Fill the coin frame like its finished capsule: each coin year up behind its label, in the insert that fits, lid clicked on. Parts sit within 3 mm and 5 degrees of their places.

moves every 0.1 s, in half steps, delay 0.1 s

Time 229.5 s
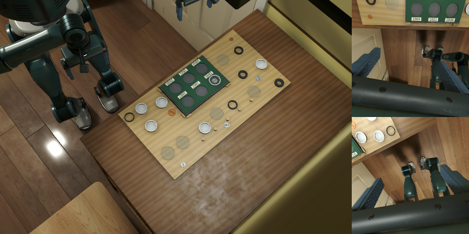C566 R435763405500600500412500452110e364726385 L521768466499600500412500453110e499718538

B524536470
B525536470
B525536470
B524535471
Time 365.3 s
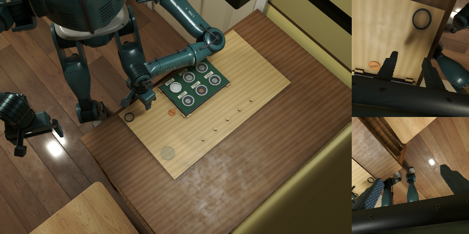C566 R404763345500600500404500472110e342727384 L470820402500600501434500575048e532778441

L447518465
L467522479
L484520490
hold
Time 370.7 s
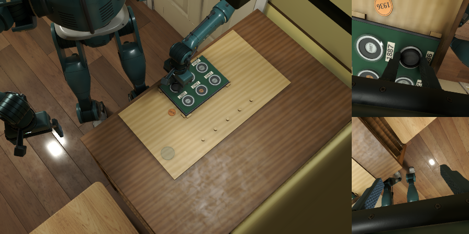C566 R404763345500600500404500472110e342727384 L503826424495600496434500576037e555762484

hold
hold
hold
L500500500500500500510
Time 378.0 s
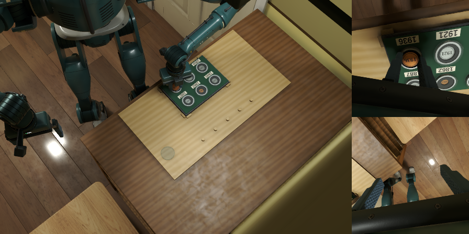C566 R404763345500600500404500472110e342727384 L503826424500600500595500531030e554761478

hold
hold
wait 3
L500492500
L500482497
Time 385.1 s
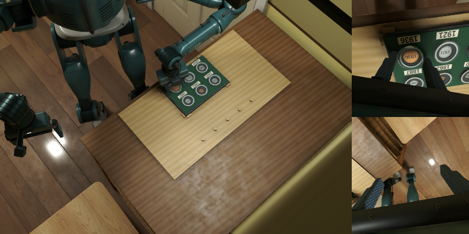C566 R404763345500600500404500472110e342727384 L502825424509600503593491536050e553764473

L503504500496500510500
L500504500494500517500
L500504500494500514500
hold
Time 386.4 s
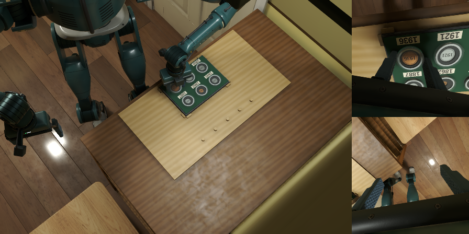C566 R404763345500600500404500472110e342727384 L503826424500600499593500536050e554762478

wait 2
L501512501
L501504501503500500510
L501502501503500500506
hold
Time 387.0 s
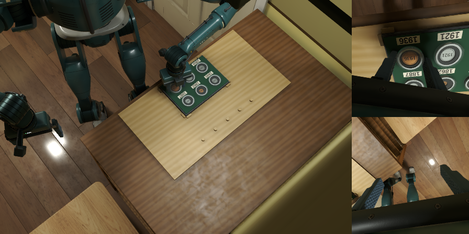C566 R404764345500600500404500472110e341727384 L503827424500600500593500536055e554762478

hold
hold
hold
L500488500
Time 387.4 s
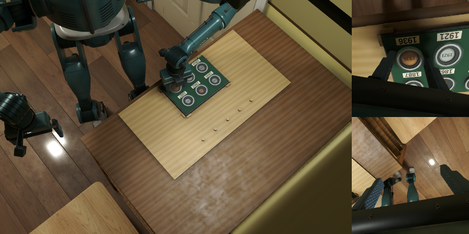C566 R404763345500600500404500472110e342727384 L503827424500600500593500536056e554762478

L503472503
L513444507
L526422514500500500540
L540418522499500501540
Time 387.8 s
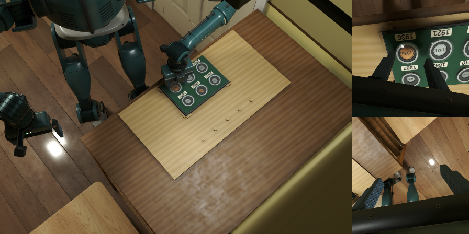C566 R404763345500600500404500472110e342727384 L505818425500600500593500536056e555760480

L553424529500500500540
L564434535500500500540
L570440538500500500535
L572448540
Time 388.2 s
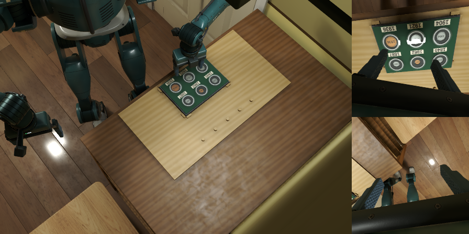C566 R404763345500600500404500472110e342727384 L516803431500600499593500536089e556749493

L577454542
L578458543
L577462542e476478569
L564472535
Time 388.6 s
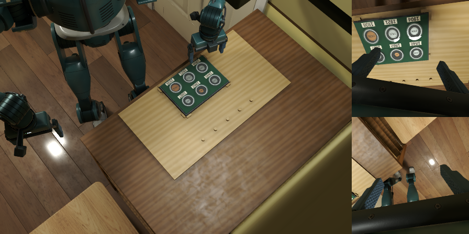C566 R404763345500600500404500472110e342727384 L532793440500600499593500536110e552740512

L547482527
L526492514
hold
hold
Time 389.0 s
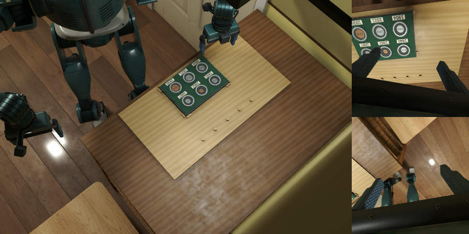C566 R404763345500600500404500472110e342727384 L541789445500600499593500536110e549738520

L500500500
hold
hold
hold
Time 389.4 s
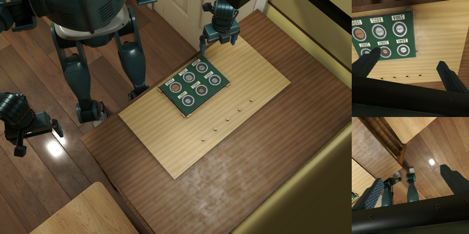C566 R404763345500600500404500472110e342727384 L541789445500600500593500536110e549738520

hold
hold
hold
hold
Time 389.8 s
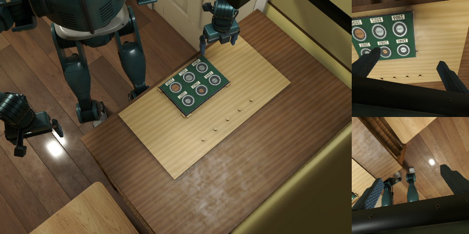C566 R404763345500600500404500472110e342727384 L541789445500600500593500536110e549738520

done
